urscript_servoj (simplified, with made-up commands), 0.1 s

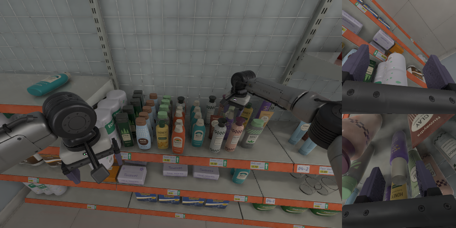R joints 114 58 -122 58 -74 87 -110, 570 -593 183, 0 0 -100, 96 27 0, 55. L joints 105 18 -87 89 104 -98 73, 517 19 259, 0 0 -100, 0 100 0, 94. Torso joints 379. Base. Camera 235 -43 593, 69 -40 -60, -50 -87 0
right: servoj([1.9892, 1.0165, -2.1237, 1.0078, -1.2876, 1.5261, -1.9180])
right: rq_move(106)
left: servoj([1.8280, 0.3071, -1.5166, 1.5559, 1.8162, -1.7042, 1.2732])
left: rq_move(0)
set_torso([0.379])
set_base([0.000, 0.000, 0.0000])

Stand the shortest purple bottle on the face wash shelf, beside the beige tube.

right: servoj([1.9607, 1.0236, -2.1209, 1.0185, -1.2894, 1.4957, -1.9140])
set_base([0.000, 0.000, 0.0001])
